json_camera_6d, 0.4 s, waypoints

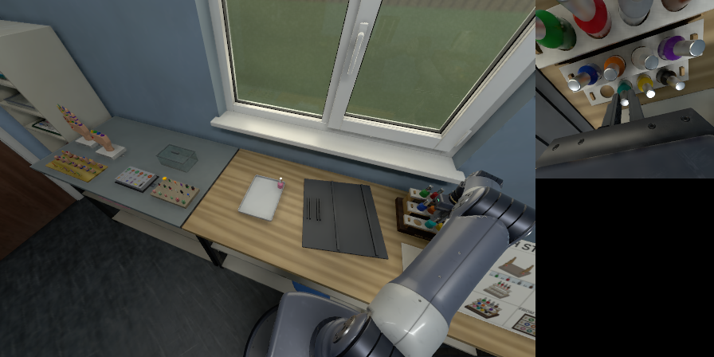R 690 164 790, 0 66 75, 94 27 -23, 14. Base. Camera 810, 0 -66 -75
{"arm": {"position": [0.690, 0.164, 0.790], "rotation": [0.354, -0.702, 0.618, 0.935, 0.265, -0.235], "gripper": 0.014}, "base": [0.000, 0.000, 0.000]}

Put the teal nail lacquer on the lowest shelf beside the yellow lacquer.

{"arm": {"position": [0.690, 0.169, 0.795], "rotation": [0.355, -0.702, 0.617, 0.935, 0.266, -0.235], "gripper": 0.028}, "base": [0.000, 0.000, 0.000]}
